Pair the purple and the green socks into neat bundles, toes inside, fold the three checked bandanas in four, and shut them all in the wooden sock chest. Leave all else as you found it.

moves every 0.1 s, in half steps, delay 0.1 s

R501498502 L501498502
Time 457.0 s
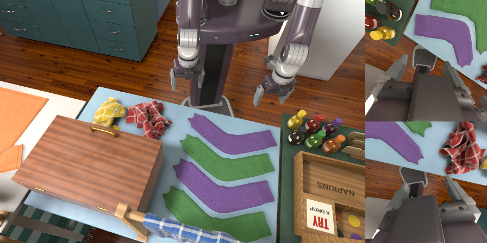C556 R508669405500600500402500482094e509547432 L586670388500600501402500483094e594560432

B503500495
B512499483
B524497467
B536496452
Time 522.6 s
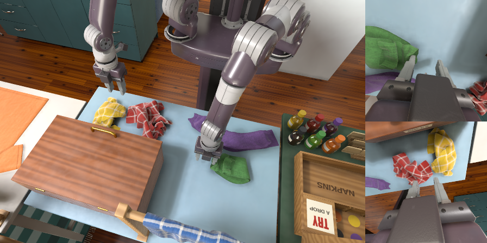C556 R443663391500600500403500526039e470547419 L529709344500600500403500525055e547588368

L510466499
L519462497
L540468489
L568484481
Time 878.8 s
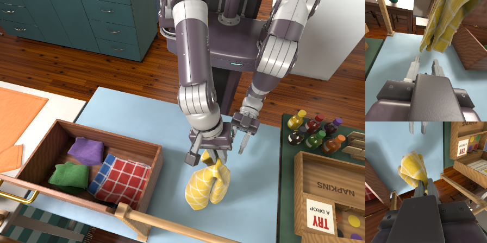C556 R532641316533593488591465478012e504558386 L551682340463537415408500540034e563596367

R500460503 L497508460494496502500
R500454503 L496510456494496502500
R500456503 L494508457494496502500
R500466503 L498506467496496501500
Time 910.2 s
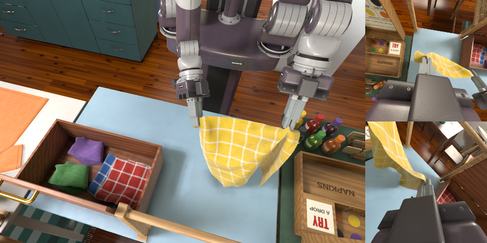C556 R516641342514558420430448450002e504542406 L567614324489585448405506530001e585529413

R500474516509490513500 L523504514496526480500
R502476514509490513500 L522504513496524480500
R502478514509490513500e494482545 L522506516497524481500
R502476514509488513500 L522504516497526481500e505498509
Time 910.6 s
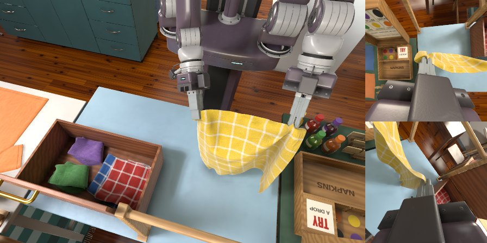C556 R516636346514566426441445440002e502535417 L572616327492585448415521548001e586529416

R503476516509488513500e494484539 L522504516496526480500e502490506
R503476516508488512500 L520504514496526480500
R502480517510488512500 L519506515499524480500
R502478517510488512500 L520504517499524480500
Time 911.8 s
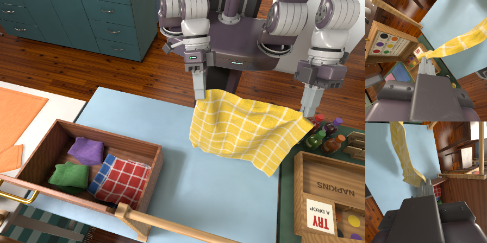C556 R518624355512582444474449418002e499528435 L584619337498585447466549580001e587527423

L504500505499504496500
hold
hold
R500498503 L498498501
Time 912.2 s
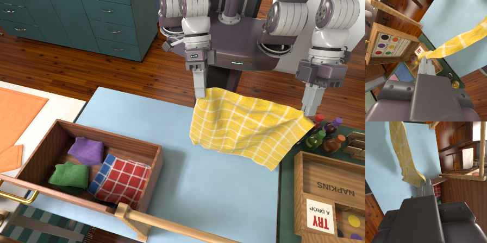C556 R518623355512583445475449418002e499528436 L585619337498585447469550581001e587527423

hold
hold
hold
hold
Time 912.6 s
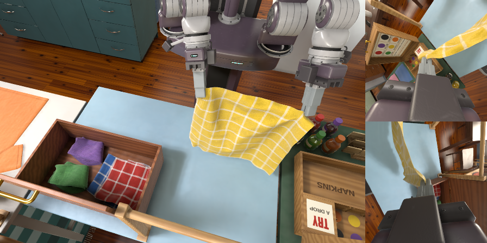C556 R518623355512583445475449418002e499528436 L585619337498585447469550581001e587527423

hold
hold
hold
hold
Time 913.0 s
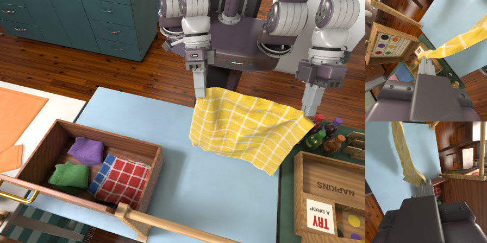C556 R518623355512583445475449418002e499528436 L585619337498585447469550581001e587527423

hold
hold
hold
hold
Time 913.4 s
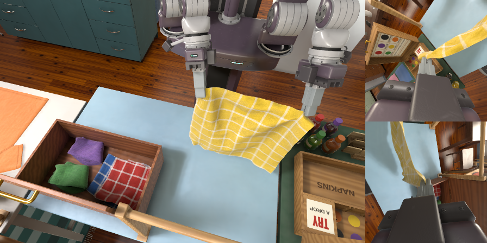C556 R518623355512583445475449418002e499528436 L585619337498585447469550581001e587527423

hold
hold
hold
hold
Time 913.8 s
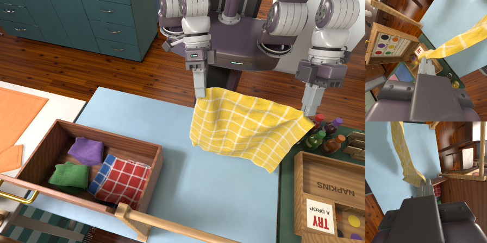C556 R518623355512583445475449418002e499528436 L585619337498585447469550581001e587527423

hold
hold
hold
hold
hold
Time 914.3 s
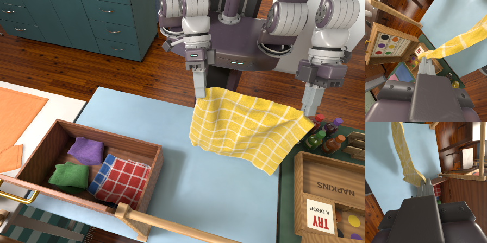C556 R518623355512583445475449418002e499528436 L585619337498585447469550581001e587527423

hold
hold
hold
hold
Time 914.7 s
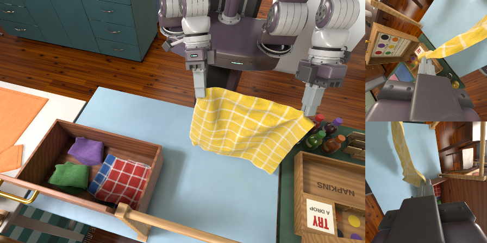C556 R518623355512583445475449418002e499528436 L585619337498585447469550581001e587527423

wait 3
R500504506503500500500 L502504509502502499500
R499510514506502500500 L506510519505504496500
R497522524511504501500 L513524531508506493500
R495534528516504500500 L517538538509508492500
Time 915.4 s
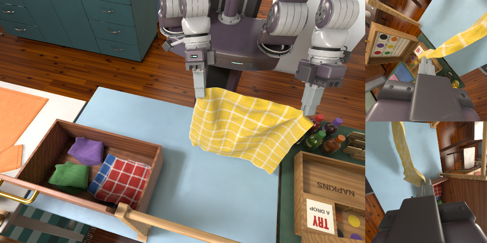C556 R517625357512584447475451416002e499528435 L586621340499586449471549582001e588527424

R496548522516504500500 L514550528510506494500
R494556511514502501500 L508558512512504495500
R491556487511502504500 L499560487509504498500
R488552465507502505500 L492554467506502500500
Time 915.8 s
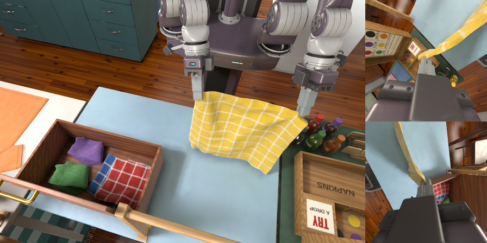C556 R516635360510590457473460412002e501531426 L588632344500590456476543587001e588529414

R488550455 L488550455504500502500
R485546455500500503500 L486546454504500502500
R483542453500500503500 L485542452
R483540453500500503500 L484540451
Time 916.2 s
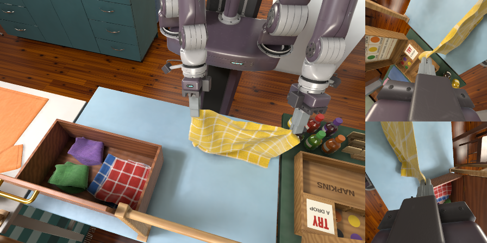C556 R514645352507591459473462411002e502535415 L586642336499591459477540589001e587532401

R484538451500500503500 L482536449500500503500
R481536448500500503500 L482534446
R482532446 L483534444
R482530446498500501500 L483532444
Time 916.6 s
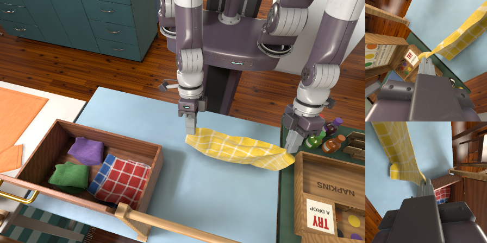C556 R511655340505592460474463411002e502545400 L583652323498592460476539589001e586541384

R482528446498500501500 L481530445498500501500
R482528446498502501500 L480528443
R481528445498502501500 L481526442498500501500
R481526445 L483524441
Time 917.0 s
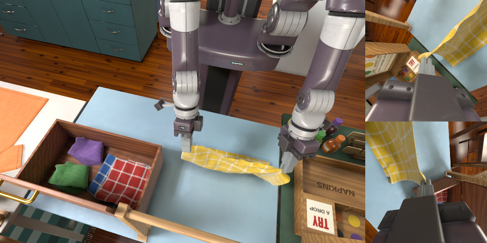C556 R508662328504592460474462411002e501554390 L580659311497592460476538589001e584549373

R482522446497500503500 L481522442
R484518451 L484520448498500501500
R487512464498500501500 L487512461
R492506478 L492504475
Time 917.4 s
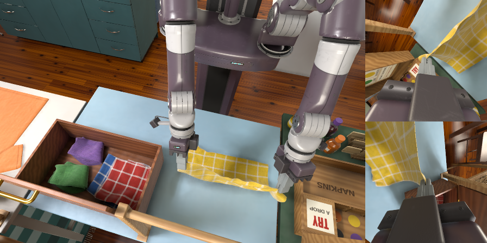C556 R505668316503591460474462411002e500561384 L577664299497592460476538589001e582557365

R495500491 L496500490
hold
hold
R501498502
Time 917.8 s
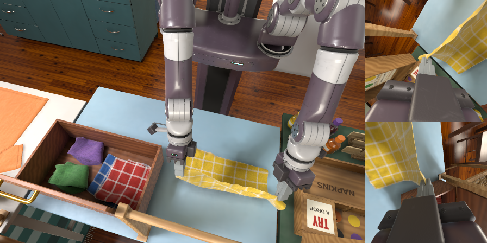C556 R504668314503591459474461412002e499562383 L576665297497591460476538589001e582558364

R501498502
hold
hold
hold
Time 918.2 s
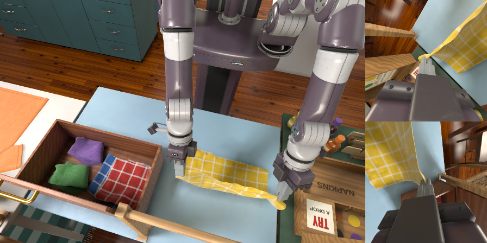C556 R504668314503591459474461412002e500562383 L576665296497591460476538589001e582558364

hold
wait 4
R499498496 L499496496
R499498490498500501500 L498496489
R499498480497500500500 L497498476497500500500
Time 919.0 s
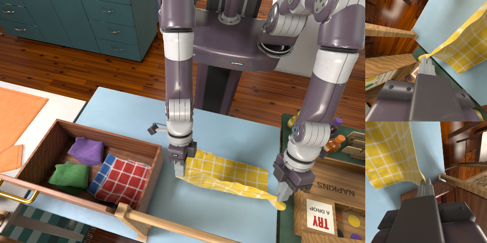C556 R504668313502591459474461412002e500563383 L576665295496591460476539589001e582558364

R498498473497500500500 L498498467496500501500
R498498467497500500500 L497498463
R499498469496500501500 L497498466497500500500
R499498477 L498498473
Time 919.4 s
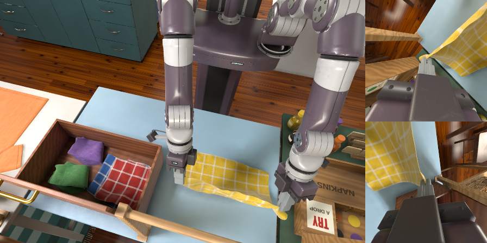C556 R504668307502591458474460412002e500566381 L576665288496591458476540588001e582561361

R499498487497500500500 L498496483497500500500
R499496496 L499496493
hold
hold
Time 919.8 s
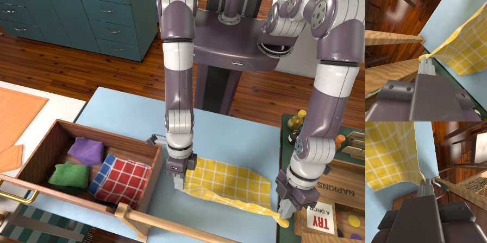C556 R504668304502590456474458413002e500568380 L575665285496590457475541588001e582564360

hold
hold
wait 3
R499502508 L501502510499502498500
R500510516 L502510517499504498500
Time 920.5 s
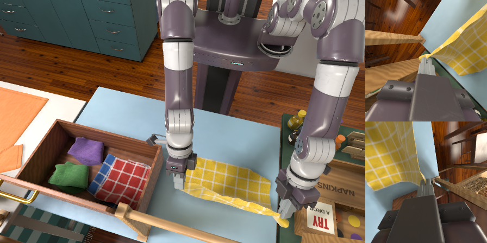C556 R504668304502590456474458413002e500568380 L575665285496590457476541588001e582564360

R501522528 L503522531502506499500
R502530538 L506530543503506497500
R502534546 L508536552505504496500
R505538549 L509538556506504498500
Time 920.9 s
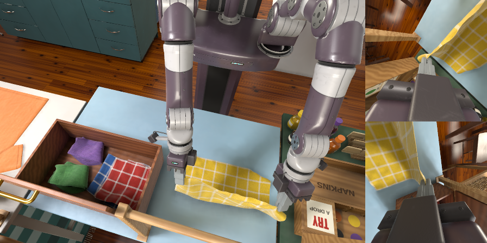C556 R504675311502590456474458413002e500568380 L577672293496591459480540589001e582564360

R506536550 L510536557506502498500
R508534549502500499500 L511534559506500498500
R508532549 L510534560507500499500
R509532550500500500500 L511534559507500499500
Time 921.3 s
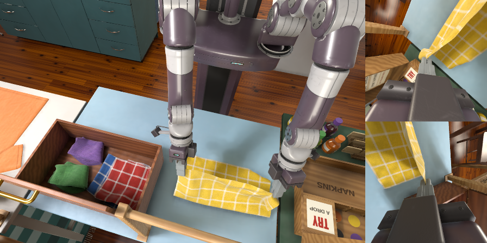C556 R505681320503590456474459413002e500569380 L579678304497592462481537591001e583564361

R511534549499500498500 L513536558507500499500
R509536547499498498500 L512540556507500499500
R508538546499498498500 L511542552507500499500
R508540546496500498500 L509546550507500499500
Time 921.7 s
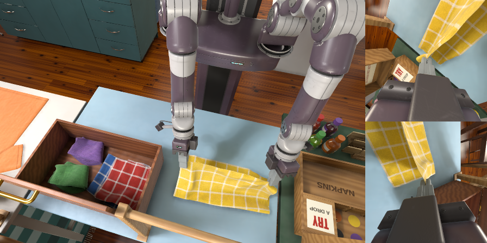C556 R507690331504590456474458413002e502573380 L581688317498594467481532593001e584568360

R508540543496500498500 L509546547506500498500
R507542542496500498500 L511548546506500498500
R507546539 L510552545507500499500
R507548536499500498500 L510554539506500500500
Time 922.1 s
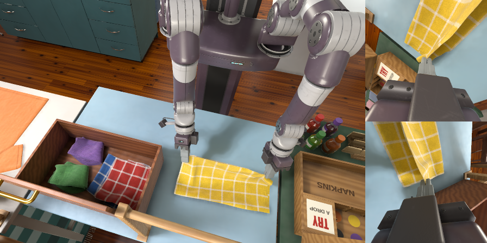C556 R509700340505588453473456414002e504580379 L583699326499596472482527594001e585575357

R508550533500498497500 L509552535504500499500
R506548529 L506548529
R503536519 L503536521502500499500
R501522510 L502522514
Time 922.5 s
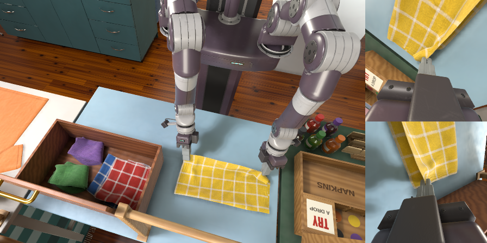C556 R510709345506588453474457414002e505589377 L585709332499597474482525595001e585584355

R500510506 L501508507
Re505502488 Le501502480
hold
hold
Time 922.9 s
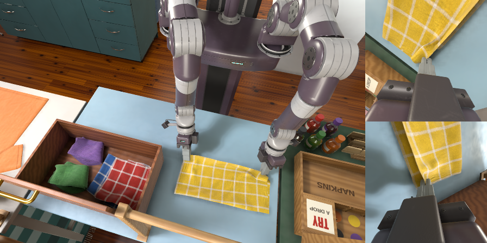C556 R510711345506588453474456414002e506590376 L585711333499597474482525595001e585585352

R500498503
hold
hold
hold
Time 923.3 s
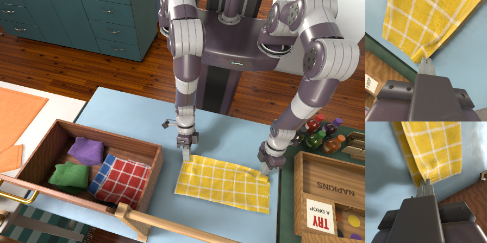C556 R510711345506588453474456414002e506590376 L585711333499597474482525595001e585585352

L497498503
hold
hold
hold
R498498501500500500532 L500498503500500500533
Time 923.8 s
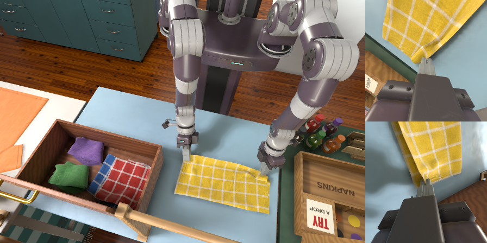C556 R510711345506588453474457414002e506590376 L585711333499597474482525595001e585585352

hold
hold
hold
hold
